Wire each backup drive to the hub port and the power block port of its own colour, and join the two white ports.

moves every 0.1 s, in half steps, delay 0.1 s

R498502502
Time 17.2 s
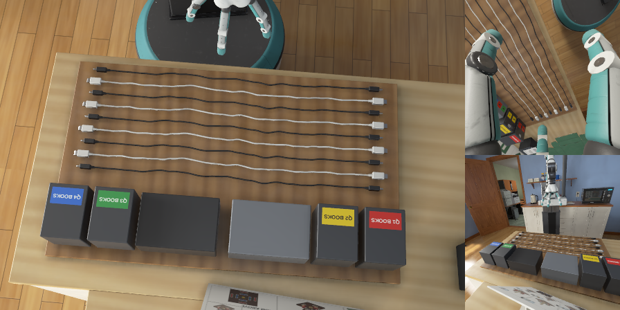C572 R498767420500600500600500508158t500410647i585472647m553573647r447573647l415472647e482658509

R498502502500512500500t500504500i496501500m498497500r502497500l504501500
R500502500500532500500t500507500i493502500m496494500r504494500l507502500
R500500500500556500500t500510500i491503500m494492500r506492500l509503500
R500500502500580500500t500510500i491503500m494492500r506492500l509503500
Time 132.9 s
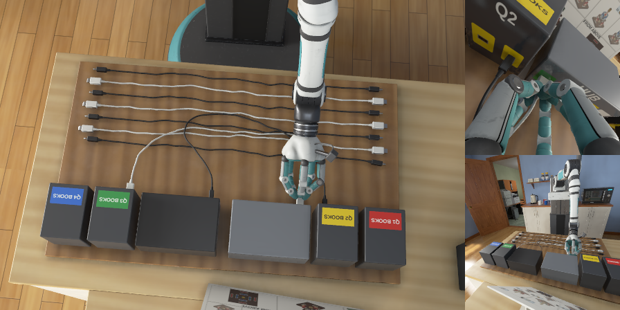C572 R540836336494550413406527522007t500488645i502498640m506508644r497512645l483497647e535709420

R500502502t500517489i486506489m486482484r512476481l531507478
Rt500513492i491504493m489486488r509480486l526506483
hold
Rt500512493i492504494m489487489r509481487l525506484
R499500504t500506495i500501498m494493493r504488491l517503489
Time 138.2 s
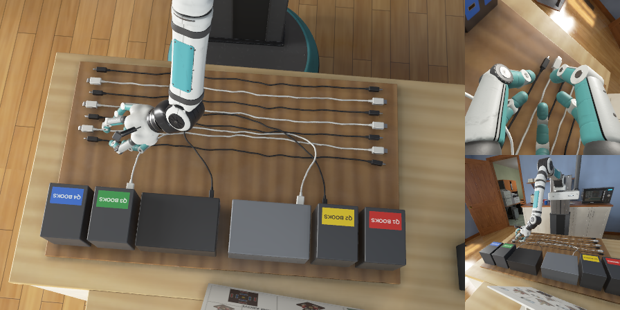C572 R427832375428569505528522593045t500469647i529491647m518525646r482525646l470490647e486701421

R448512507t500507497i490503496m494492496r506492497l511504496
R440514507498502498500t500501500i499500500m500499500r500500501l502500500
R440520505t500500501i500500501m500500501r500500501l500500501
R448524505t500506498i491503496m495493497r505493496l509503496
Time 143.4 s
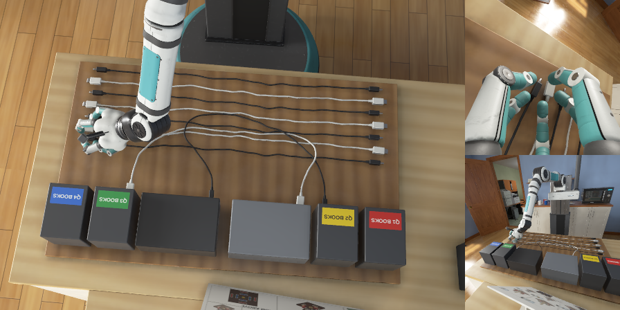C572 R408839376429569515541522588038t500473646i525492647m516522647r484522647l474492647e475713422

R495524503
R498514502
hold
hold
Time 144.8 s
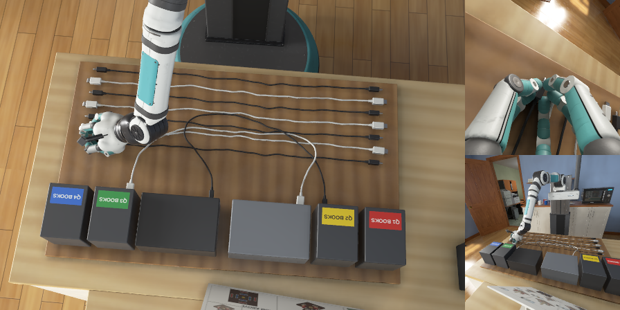C572 R406844377430569515541523588015t500485646i513496646m509511646r492515646l484492646e474719422

Rt500512492i483505488m489486488r510482487l518510488
Rt500507496i489504493m493491493r506485491l512509492
R498500502t500500501i499501499m500499499r500493497l503505498
Rt500504498i493503496m496495496r503488494l508507494
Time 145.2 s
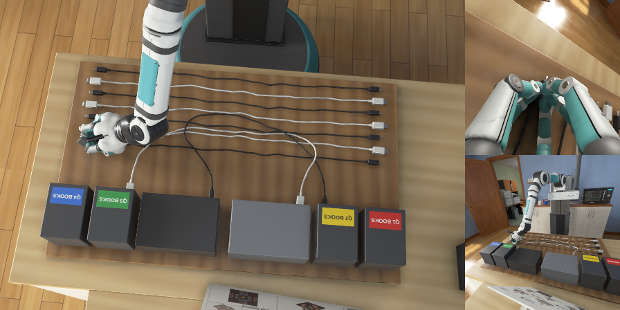C572 R407845377430569515541523588007t500489643i508497643m505508643r495514645l488492644e474719422

Rt500509494i487505491m492489491r507483489l515510489
hold
R500498502
R500488502t500508495
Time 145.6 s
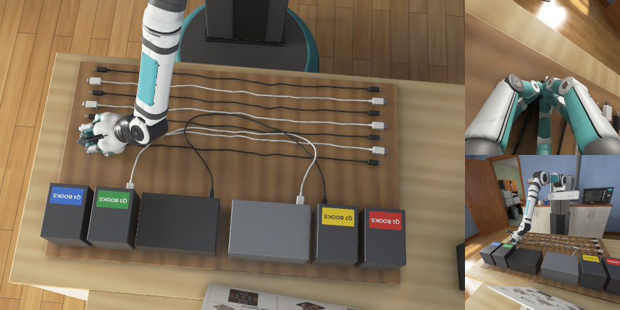C572 R406844377429569515541523588007t500490643i508497643m505508643r495514645l488492644e474719422

R500472502
R502458502500492502500
R507450503500482502500
R511452502501472504500
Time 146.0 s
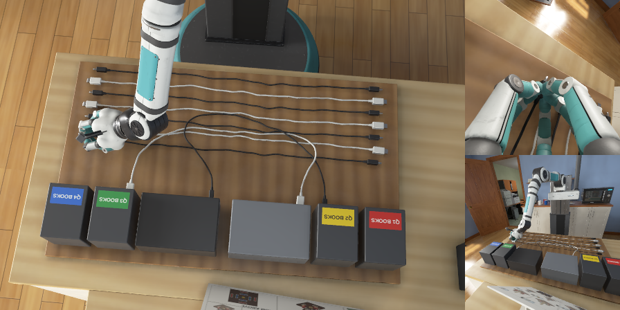C572 R407838377428569512537523590007t500490643i508497643m505508643r495514645l488492644e474713423

R513456503501466504500
R515462505501462504500
R515462505499462504500
R515464505499462504500
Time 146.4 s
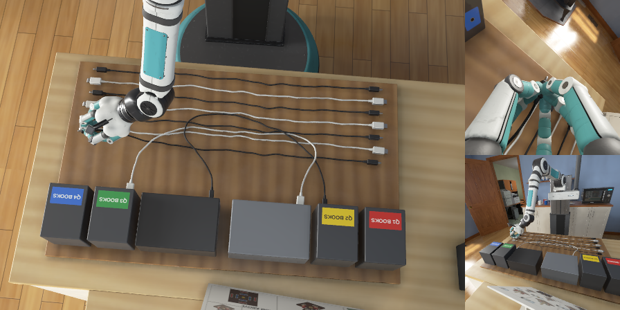C572 R410828377426567493512523597007t500490643i508497643m505508643r495514645l488492644e475699425

R515464505499462504500
R517466504499462504500
R521466504499462504500
R525468503499462504500
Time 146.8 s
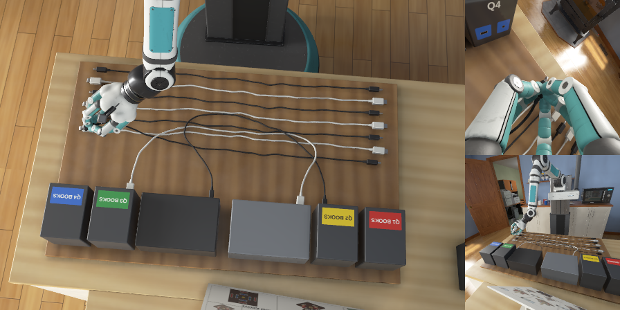C572 R413820377428564472484524596007t500490643i508497643m505508643r495514645l488492644e475688430

R527472502499462504500
R531478504497462503500
R535482503497462503500
R537486500497462503500
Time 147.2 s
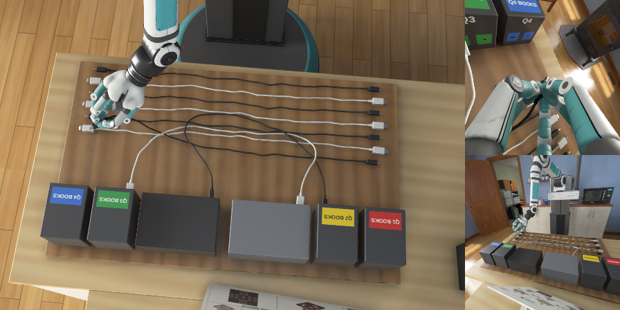C572 R419815377436562455461524589007t500490643i508497643m505508643r495514645l488492644e474680434

R537488500497462503500
R539492500497462503500
R539496502497462503500
R539498500497462503500
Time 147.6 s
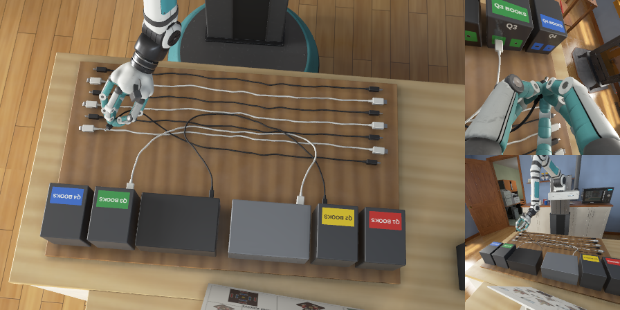C572 R429812376452559436435525572007t500490643i508497643m505508643r495514645l488492644e472677438

R539500500497462503500
R539502500494462501500
R539504500494460501500
R538504498496460501500
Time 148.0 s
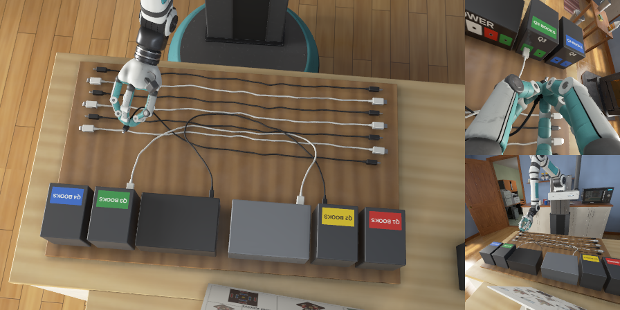C572 R438811375470556423417525550007t500490643i508497643m505508643r495514645l488492644e468677440

R538506496496462501500
R545510490496466501500
R552518485496472499500
R555528472498482498500
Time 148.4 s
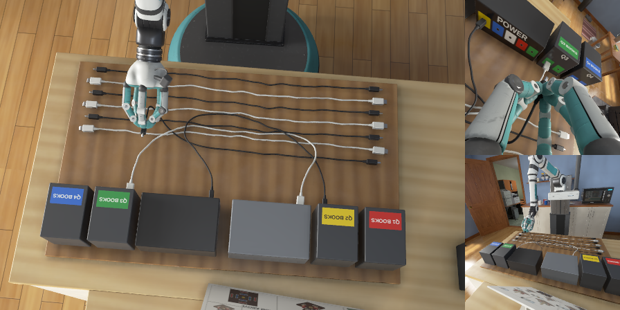C572 R447813373491554416407525526007t500490643i508497643m505508643r495514645l488492644e464679441

R554538458
R543550442
R529560434
R517560435
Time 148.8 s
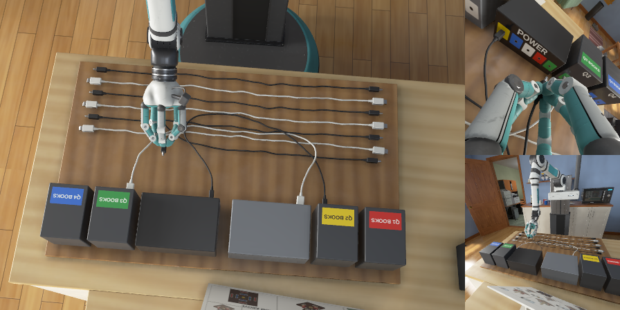C572 R457820365496553416406526521007t500490643i508497643m505508643r495514645l488492644e468687433

R510554441
R504544452
R502536461
R498526472
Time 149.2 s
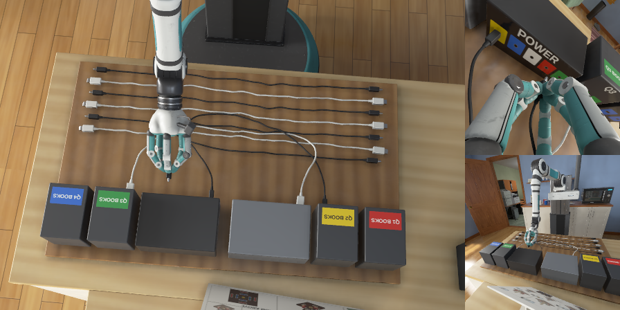C572 R460832351496553416406526521007t500490643i508497643m505508643r495514645l488492644e472700426

R498518482
R498508492
R500504498
hold
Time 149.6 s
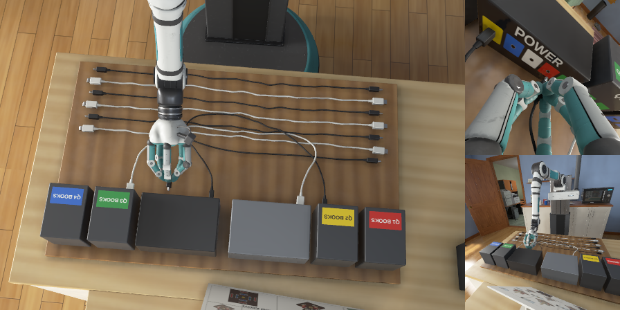C572 R459836347496553416406526521007t500490643i508497643m505508643r495514645l489492644e473705425

hold
R502500498506502501500
R501500496513504501500
R502498491516504501500
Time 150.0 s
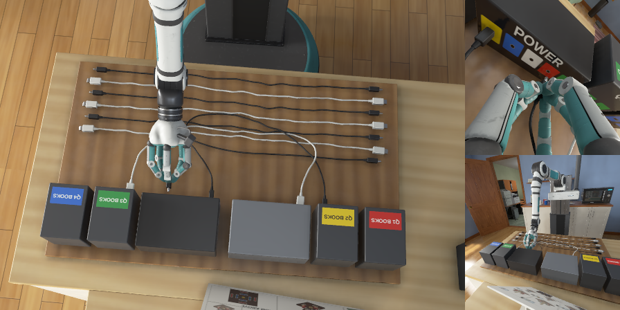C572 R459836346495556417406525523007t500490643i508497643m505508643r495514645l488492644e474704425

R501500494518504500500
R501500494516506501500
R501502494516506501500
R500500492
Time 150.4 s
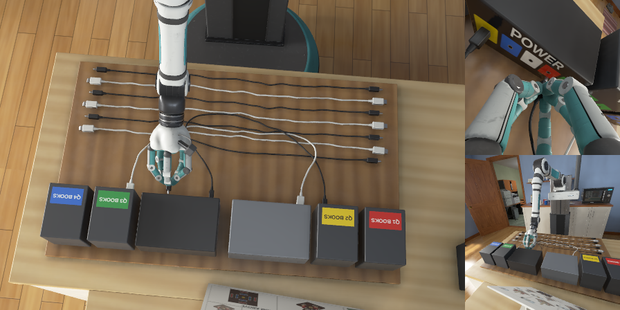C572 R459836345492565424407522528007t500490643i508497643m505508643r495514645l488492644e477700424

R498498490
R498500492
R500502492
R500502492
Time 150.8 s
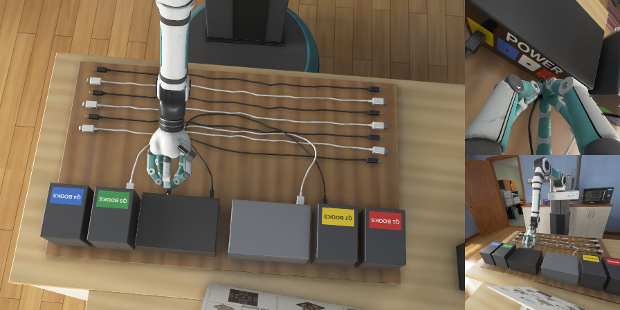C572 R459836343491568427407521530007t500490643i508497643m505508643r495514645l488492644e478699424

R501500494
R500500492
R498500492
R498500492
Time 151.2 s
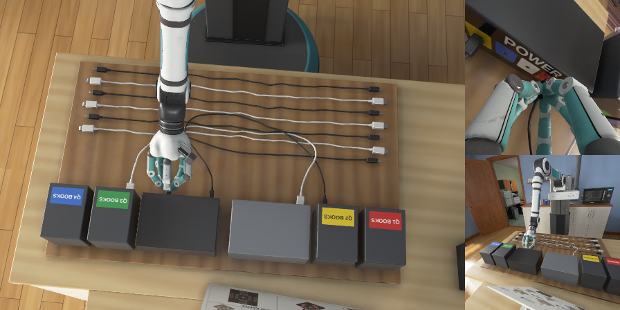C572 R459836342491568427407521531007t500490643i508497643m505508643r495514645l488492644e479700424

R500500490
hold
hold
hold
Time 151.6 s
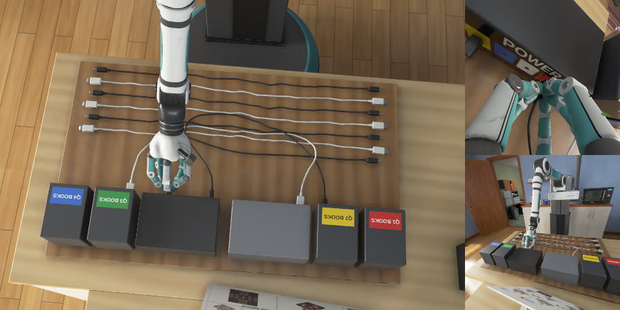C572 R459836341491568428407521531007t500490643i508497643m505508642r495514645l488492644e479700424

R499498496494498501500t500506496i490503493m495491493r506485490l512508491
R500496498488498501500t500497500i501500499m501500499r500494496l503504497
R500494498486500501500t500488503i512496503m508510503r493504501l491501502
R500494498486500501500t500485503i516495504m510513504r491507502l488499503
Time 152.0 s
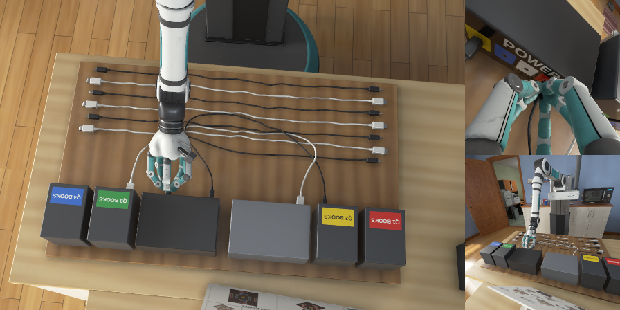C572 R459835341492565424407522529010t500487643i509496643m506508642r494515645l487492644e478701424

R500494500486498501500r490507502l487500503
R498496502487498499500r492506501l490500501
R498494500487498499500i505499501r497502500l497500500
R498496502486498501500i505499501
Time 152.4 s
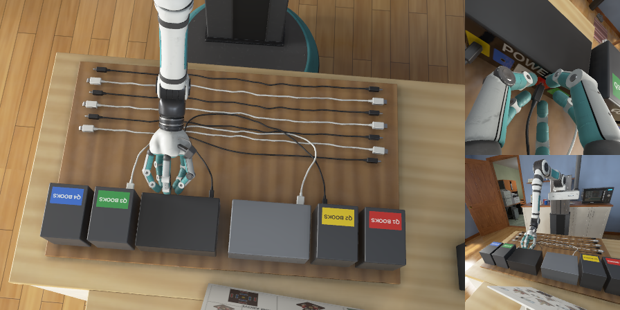C572 R459834340492557419407524526036t500474646i521493645m514520646r484522647l474492647e477702424

R501500512486498501500i506499502r501499500
R502502520487498499500l501500500
R503508526i501500501
R502512526i499500500
